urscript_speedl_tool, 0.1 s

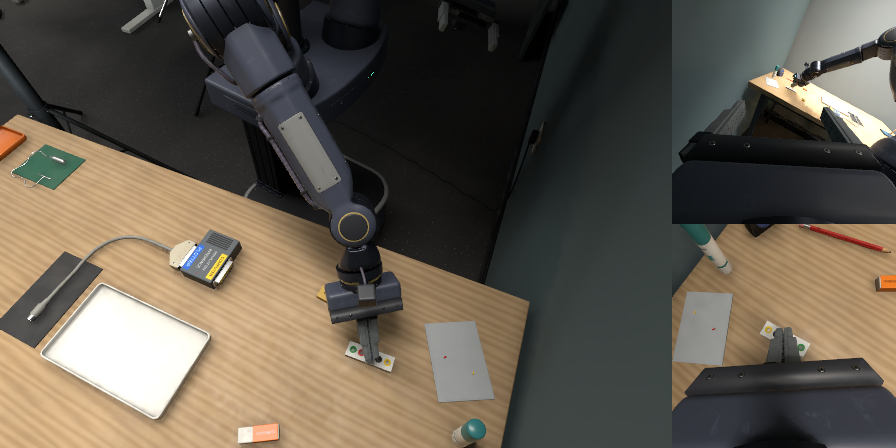R 43 657 207, 12 79 -60, -98 0 -20, 1. L 276 496 836, -17 7 -98, -94 -33 14, 110. Camera 695, -2 82 57, 100 2 0

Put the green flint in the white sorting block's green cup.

speedl(in_tool([-0.046, 0.068, 0.000, -0.11, 0.03, 0.17]), a=5) # right
rq_move(255) # right
speedl(in_tool([0.000, 0.000, 0.000, 0.00, 0.00, 0.00]), a=5) # left
rq_move(0) # left
